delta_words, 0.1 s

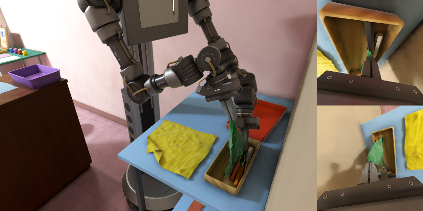R 222 369 555, 36 89 -28, -70 46 55, 2. L 313 566 622, -11 81 -58, 76 -31 -58, 2. Base. Camera 623, -3 49 87, 100 7 0

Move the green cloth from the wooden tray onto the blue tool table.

R right 0 tipaway 0 open 1 L right 0 close 1 B500500500
